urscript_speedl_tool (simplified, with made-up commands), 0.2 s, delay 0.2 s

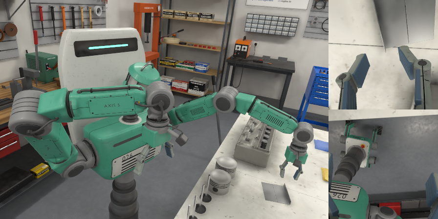R 3 452 623, 0 100 0, -68 0 -73, 116. L 602 669 900, 0 100 0, -98 0 21, 45. Base. Camera 745, 3 40 92, 100 -7 0

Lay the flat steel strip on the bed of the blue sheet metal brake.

right: speedl(in_tool([0.000, 0.000, 0.000, 0.00, 0.00, 0.00]), a=5)
right: rq_move(0)
left: speedl(in_tool([0.044, 0.000, 0.041, 0.00, 0.00, 0.00]), a=5)
left: rq_move(156)
set_base([0.000, 0.000, 0.00])
